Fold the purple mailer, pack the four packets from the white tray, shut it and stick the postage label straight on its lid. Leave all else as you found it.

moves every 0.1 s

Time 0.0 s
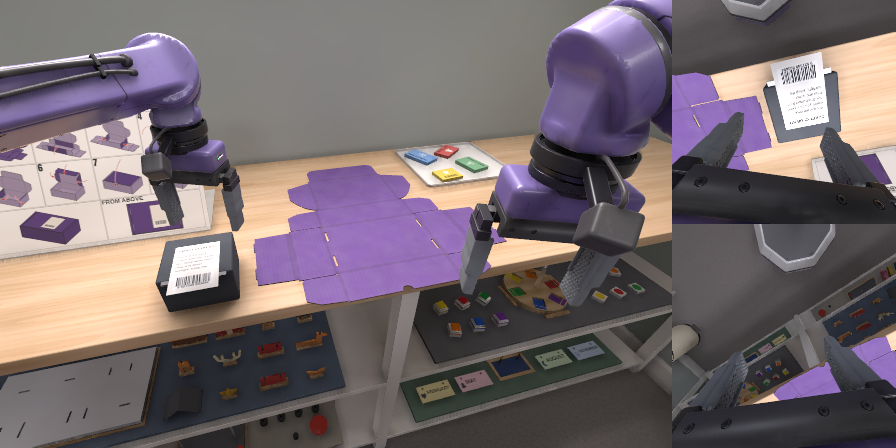C537 R548571307500600500401500515094e605531246 L448582353500600500401500515094e408533279 E509536

hold
R500498500 L500498500
R500494500e500494500 L500494500e500494500
R500488500e500488500 L500487500e500487500
R500480500e500480500 L500480500e500479500
R500473499e500474500 L500473500e500474500
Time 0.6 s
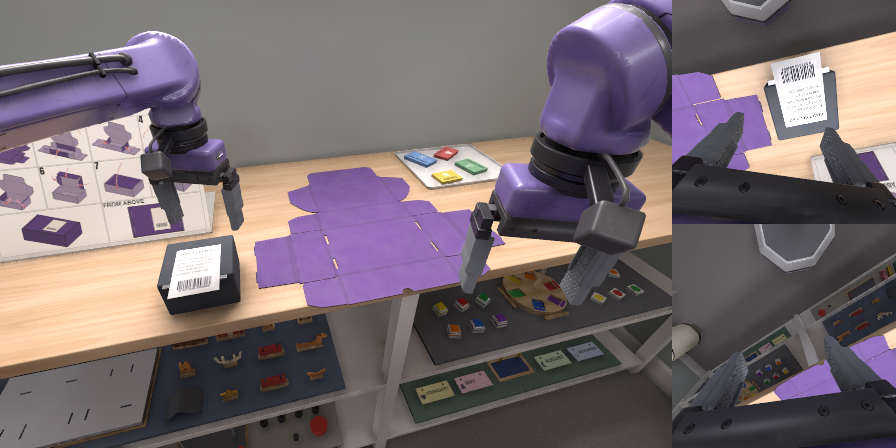C537 R548570307500600500401500515094e604530246 L448582353500600500401500515094e408532279 E509536

R500466500e499470499 L500466500e501470499
R500465500e498468499 L500465500e502469499
R500467500e499469499 L500466499e501469499
R500469500e500470500 L500469499e501470500
R500470500e500470500 L500470500e500470500
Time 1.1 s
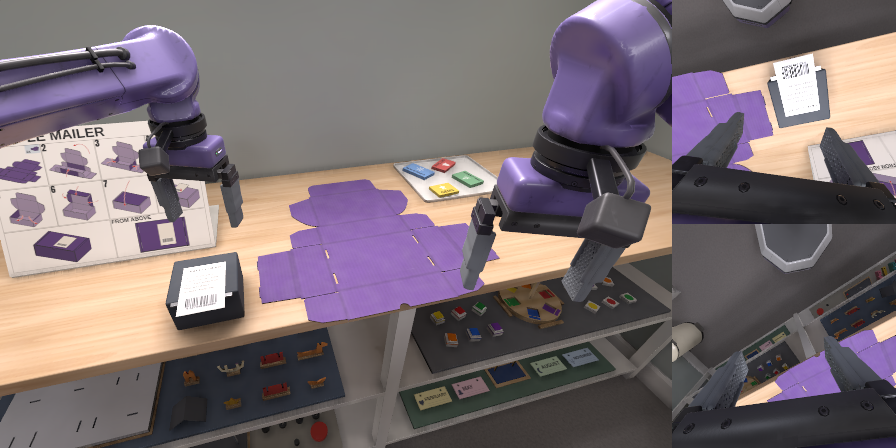C537 R548569307500600500401500515094e604531246 L448581353500600500401500515094e409532279 E509536

R500470500e500470500 L500470500e500470500
R500469500e500470500 L500470500e500470500
R500471500e500471500 L500471500e500471500
R500471500e500471500 L500471500e500471500
R500472500e500471500 L500471500e500471500
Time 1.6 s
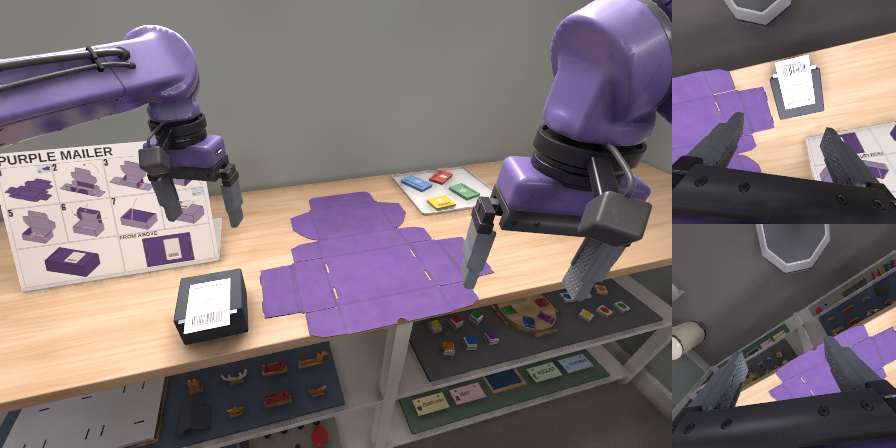C537 R548569307500600500401500515094e604531246 L448580353500600500401500515094e409532279 E509536

R500471500e500471500 L500471500e500471500
R500472499e501471500 L500472500e499471500
R500471499e501471500 L500471500e500471500
R500471499e500471500 L500471500e500471500
R500471500e500471500 L500471500e500471500
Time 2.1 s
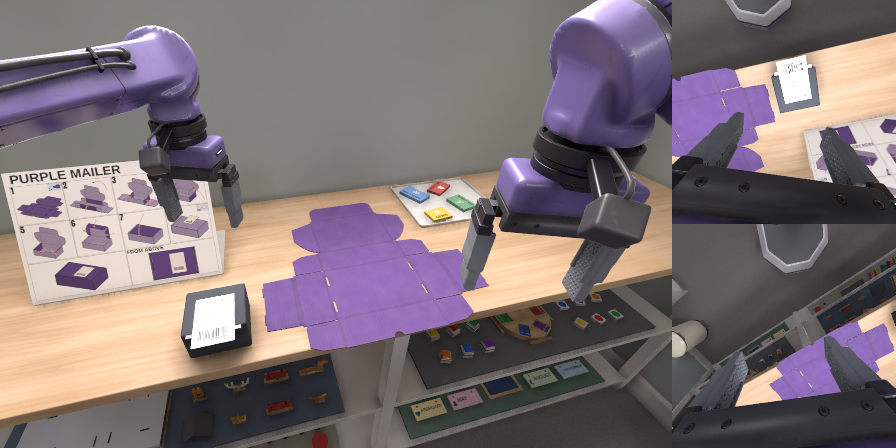C537 R548569307500600500401500515094e604531246 L448581353500600500401500515094e409532279 E509536

R500472500e500471500 L500473500e499471500
R500477500e502472501 L500477500e498472501
R500483500e502479501 L500483499e498479501
hold
hold
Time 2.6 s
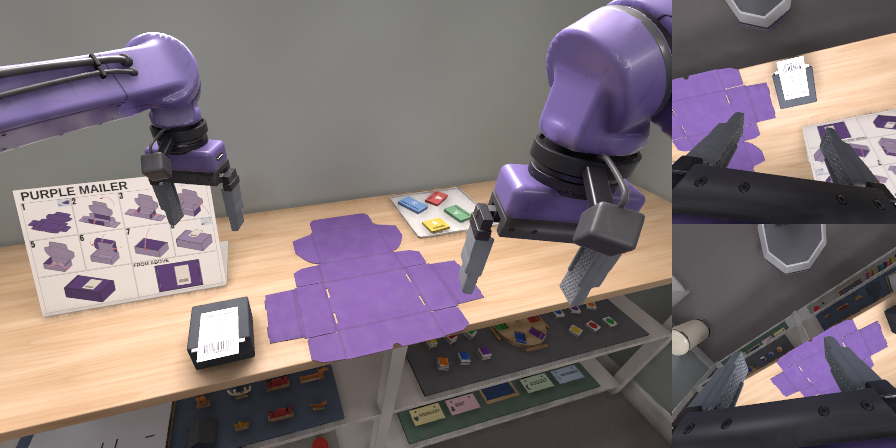C537 R548571307500600500401500515094e605531246 L448582353500600500401500515094e408533279 E509536

hold
hold
L500499500 B501500499
B503500494
B508500486
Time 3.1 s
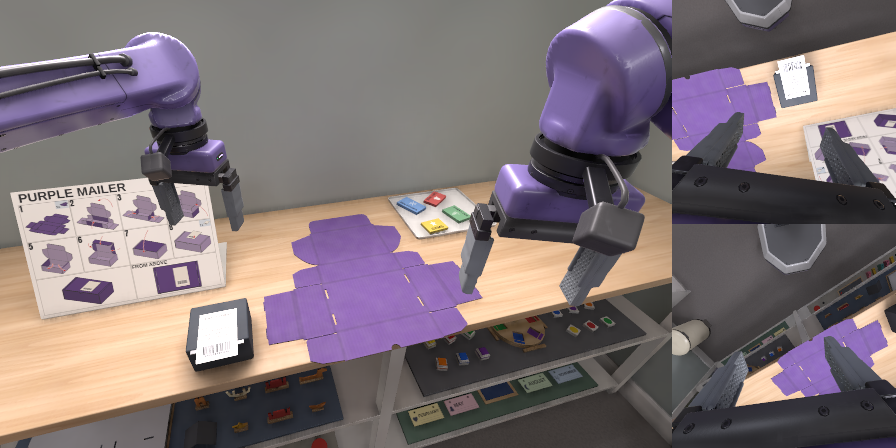C537 R549571307500600500401500515094e605531247 L448582353500600500401500515094e408533279 E509536

B513500476
R502501502 L502501503 B519499467
L503501503 B524499458
B529499450
R502500501 B532498444
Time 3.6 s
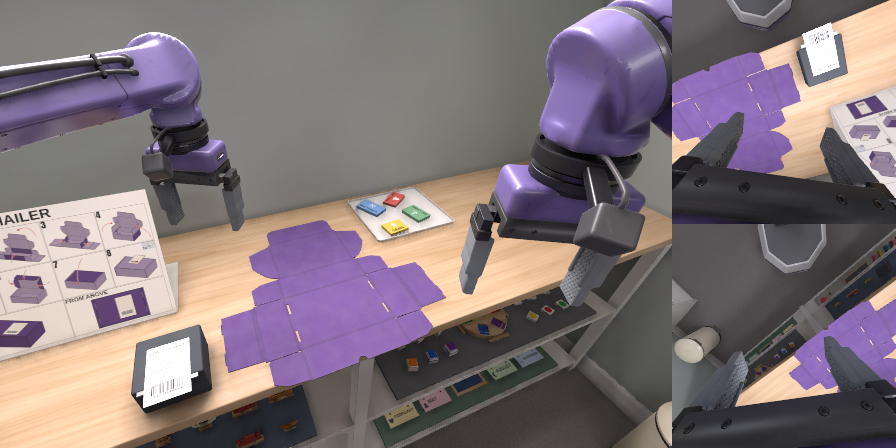C537 R549571307500600500401500515094e604531247 L448582353500600500401500515094e407533276 E509536

B536498436
L502499500 B540497431
R502500500 B543497426
B545497421
L502500501 B546496419
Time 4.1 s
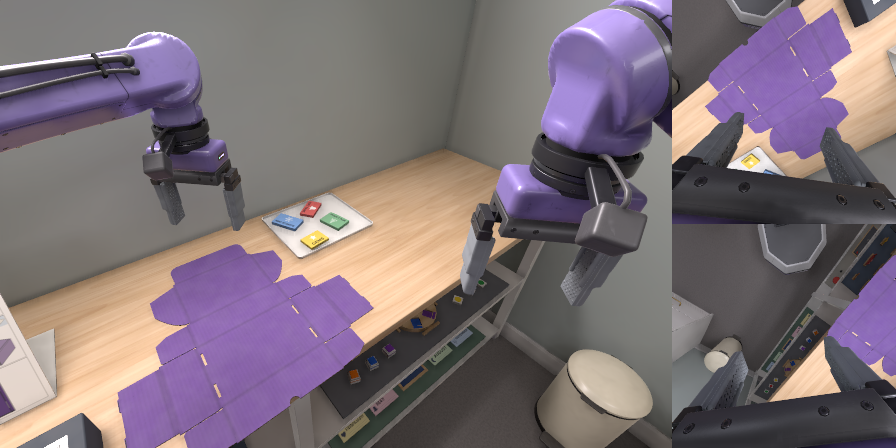C537 R549571307500600500401500515094e604531247 L449582353500600500401500515094e407533274 E509536

B548496416
B549496416
R502500499 B549496417
L501500500 B548496416
B547496417
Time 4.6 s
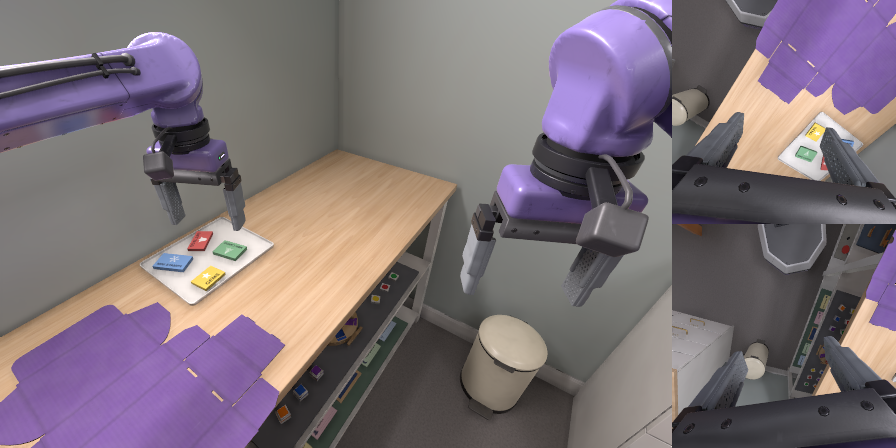C537 R549571307500600500401500515094e604531246 L449582353500600500401500515094e407533274 E509536

B546496421
B543496425
B540497431
B537497437
R499499498 L499499498 B534497443
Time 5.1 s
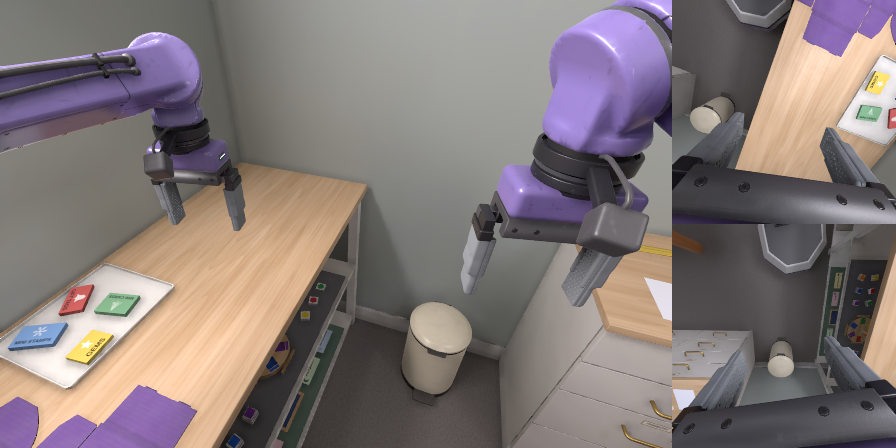C537 R549571307500600500401500515094e605531246 L449582353500600500401500515094e409533279 E509536

B529498449
B525498459
L499499498 B520498466
R498499498 L498499498 B515499474
L498499498 B509499483
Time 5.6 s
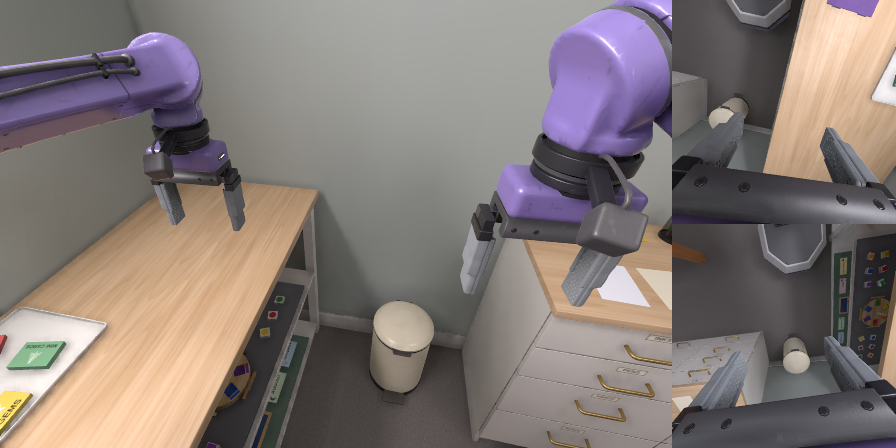C537 R549571307500600500401500515094e604531246 L449582353500600500401500515094e408533279 E509536

R497499499 L497499498 B504499492
B501499499
L498499498 B500499507
B500499515
B500499525
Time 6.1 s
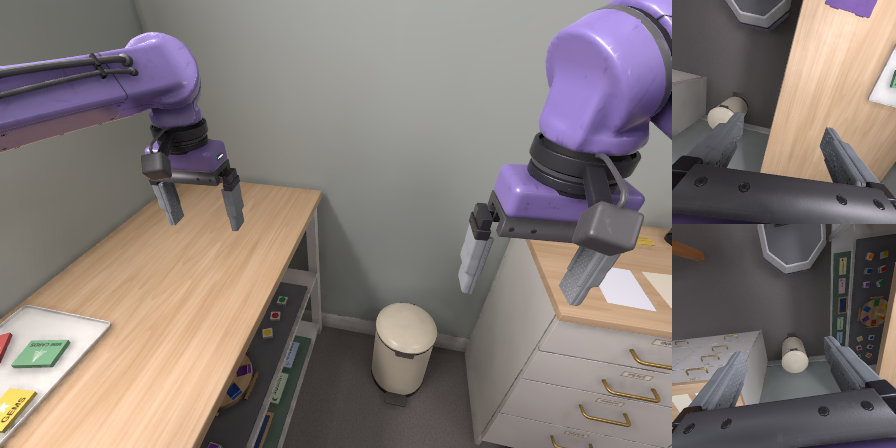C537 R548571307500600500401500515094e605531246 L448582353500600500401500515094e409533280 E509536

B500499534
L498500500 B500499542
B500499549
B500499555
L499500499 B500499562
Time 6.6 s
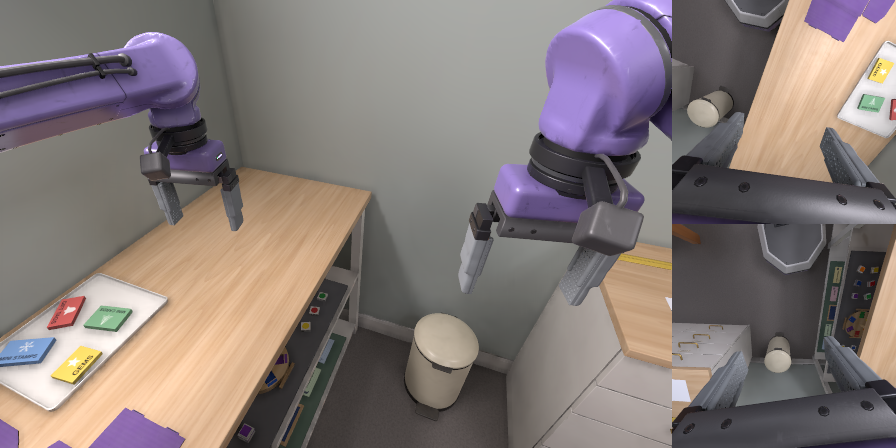C537 R548571307500600500401500515094e605531244 L448582353500600500401500515094e410533281 E509536

R499500500 B500499568
B501499573
B501499577
B501499581
L499499499 B500499584
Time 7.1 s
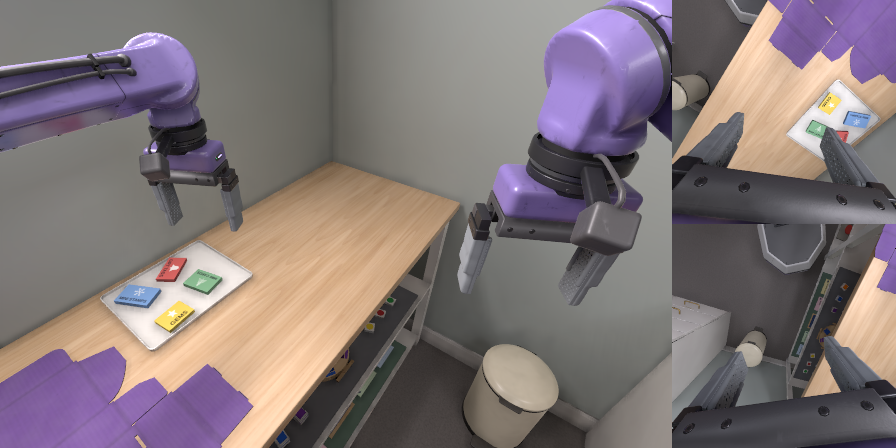C537 R548571307500600500401500515094e604531246 L448582353500600500401500515094e408533279 E509536

L499499499 B501499585
B501499586
B501499587
L500500500 B501499588
B501499586
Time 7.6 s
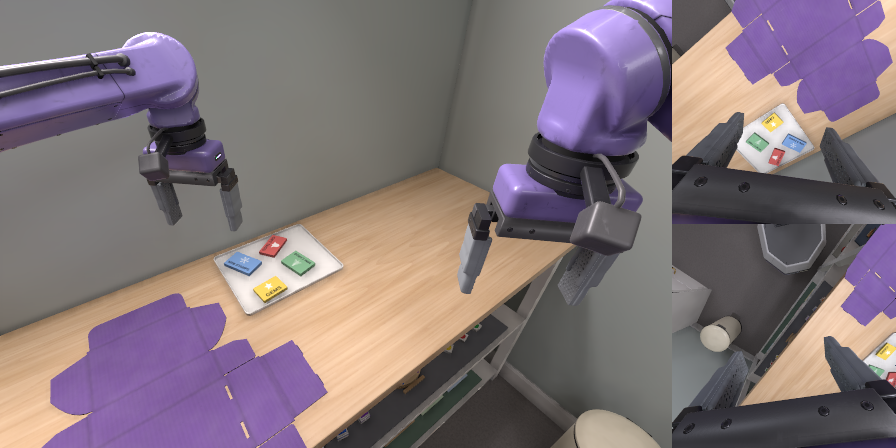C537 R548571307500600500401500515094e605531243 L448582353500600500401500515094e410533282 E509536

B501498584
B501498580
B501498576
B502498573
B502498568
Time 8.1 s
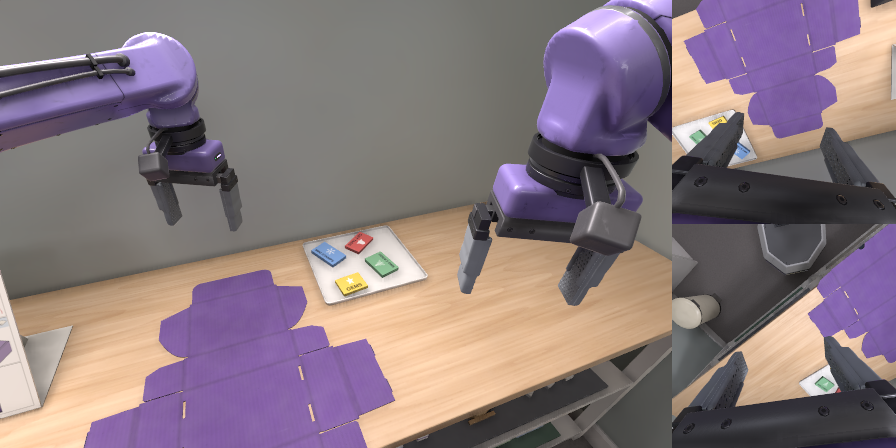C537 R548571307500600500401500515094e604531247 L448582353500600500401500515094e408533279 E509536

L501500500 B501498563
B501498556
B502498548
R501499499 B502498541
B502498535
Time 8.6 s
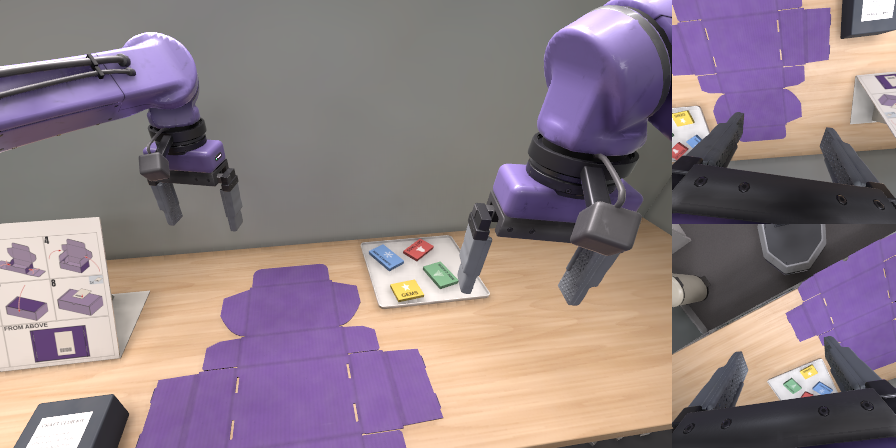C537 R548571307500600500401500515094e605531245 L448582353500600500401500515094e409533280 E509536

R502500500 L502500501 B502498527
B502498518
B501498511
L502499500
hold
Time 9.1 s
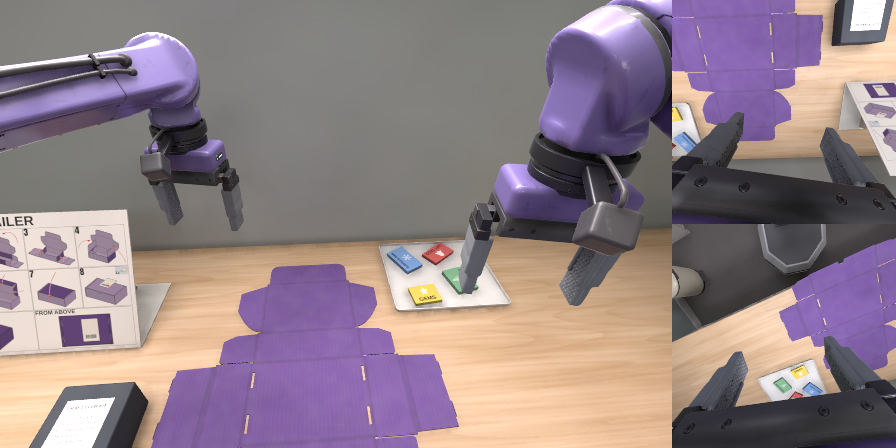C537 R548571307500600500401500515094e605531247 L448582353500600500401500515094e408533279 E509536

hold
hold
R500500500
hold
hold
hold
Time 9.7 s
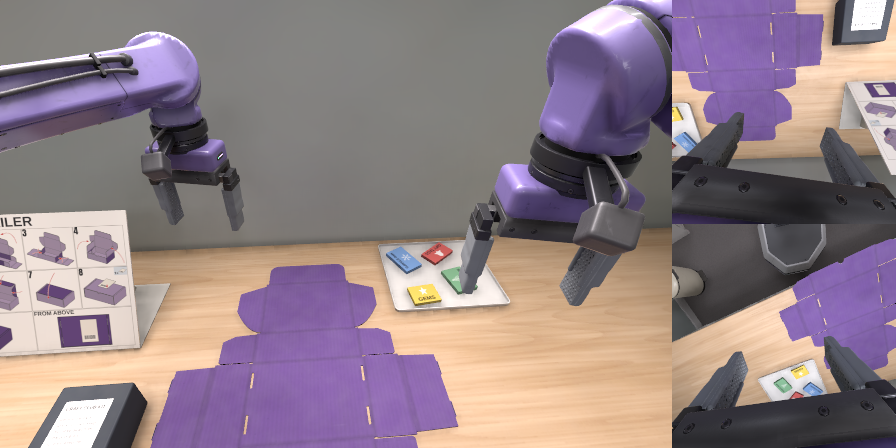C537 R548571307500600500401500515094e605531246 L448582353500600500401500515094e409533279 E509536

B500500500 E501502
E506519
E514548
E523578
E528595
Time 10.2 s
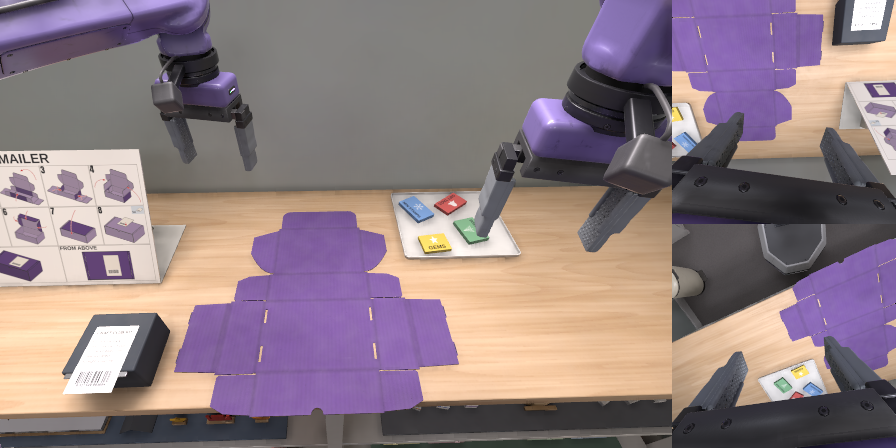C546 R552567305500600500402500519094e605528243 L454579356500600500402500519094e411529284 E511545

E526589
E518562
hold
hold
hold
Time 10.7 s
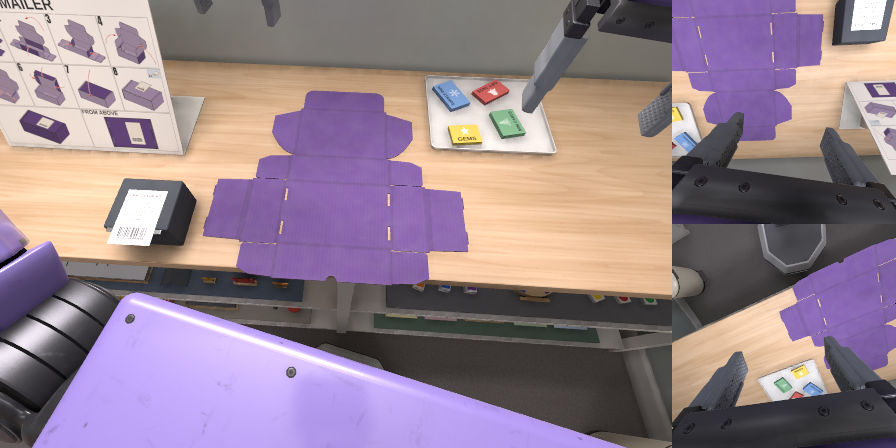C564 R559560304500600500404500528094e607520236 L466571363500600500404500527094e417522295 E517563

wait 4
R500501501
R502503506502501499500
R504507513504502498500
R507511522507504497500
R510516531510505495500
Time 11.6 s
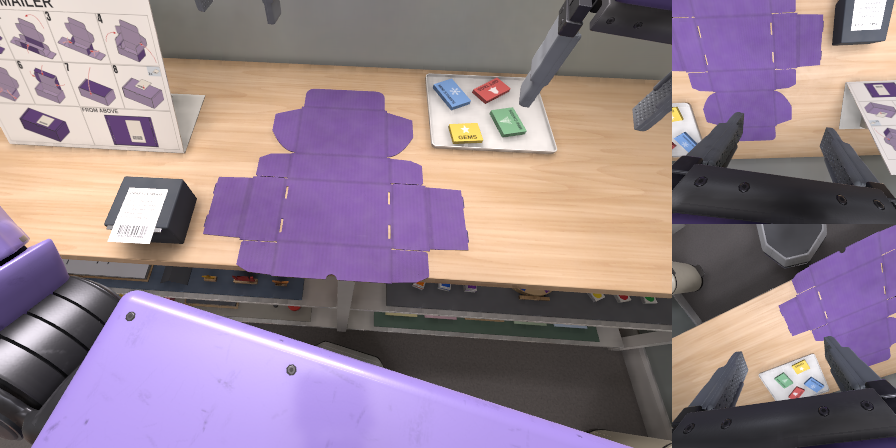C564 R560561307502600503404501530094e607521237 L466571363500600500404500528094e417522295 E517563

R513521540513506494500
R514525549517507494500
R514528557520507494500e505514520
R513530564523507495500
R510532569526506496500
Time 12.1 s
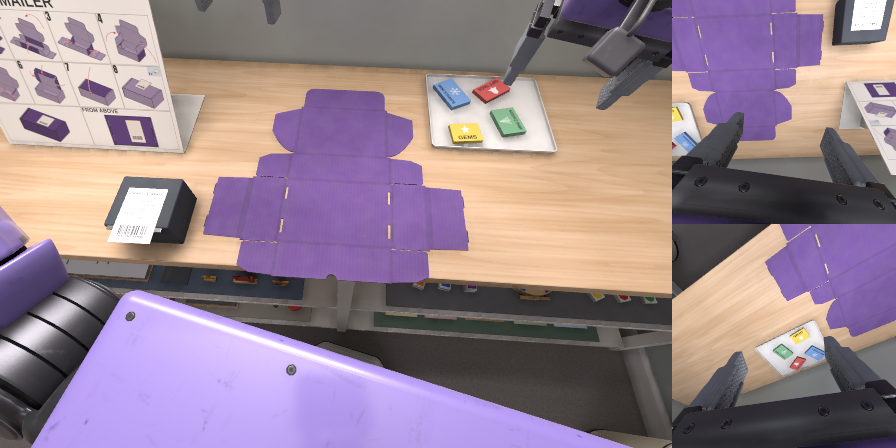C564 R565571325510597523408501538094e607524244 L466571363500600500404500528094e417522295 E517563

R505533573529505499500
R498535574531503502500
R489536574532500505500
R478537570532496509500
R465539564531491514500e505535529
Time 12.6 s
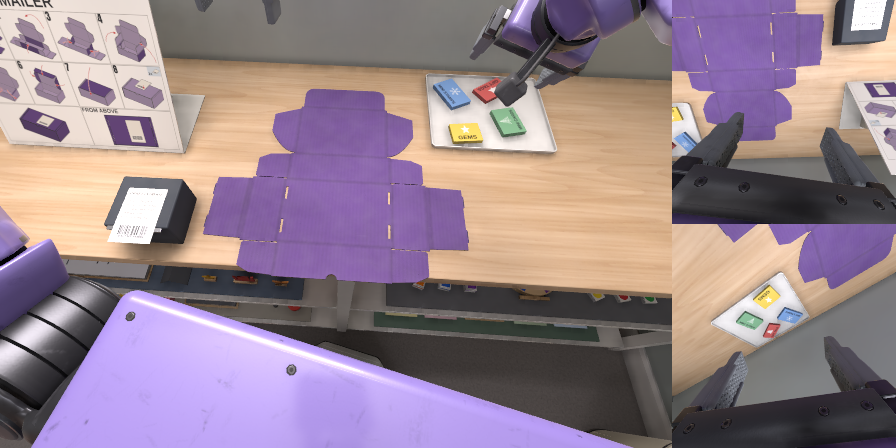C564 R564584353510581557409484539094e609533255 L466571363500600500404500528094e417522295 E517563

R451541554529486518500e504537528
R438539542527481522500e503538526
R428525531527474522500e502537523
R423499523530466518500e501531518
R421473513533459511500e499523514
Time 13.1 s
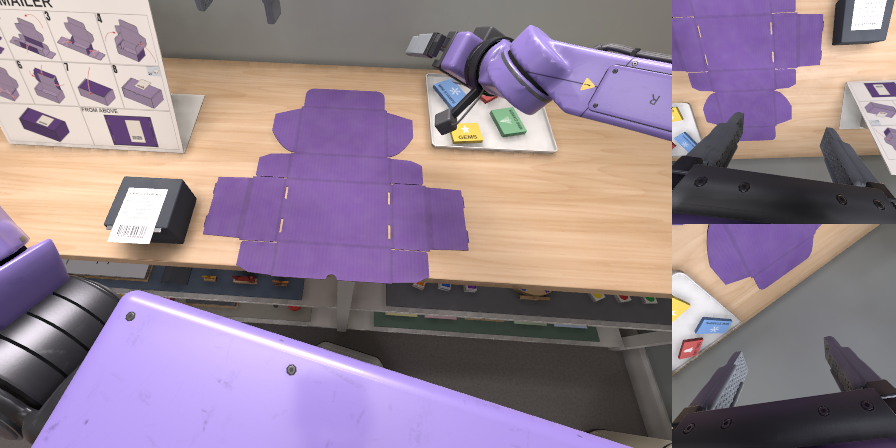C564 R539595371470549582413451498094e609546264 L466571363500600500404500528094e417522295 E517563

R421460499534453504500e498517511
R424464482531449498500
R431479466526446491500e498514509
R441499453520446485500e498513508
R456521446515448478500e497513508
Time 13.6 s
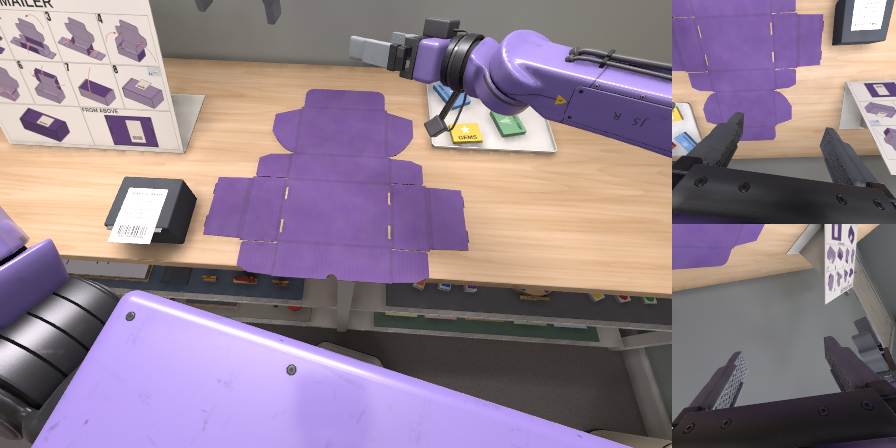C564 R514584365426525563432465435094e608552268 L466571363500600500404500528094e417522295 E517563

R473540444509452471500e496512508
R492555448505457465500e496512508
R511563455503463460500e497512507
R529569465501469457500e496510507
R544567475500475455500e495508507
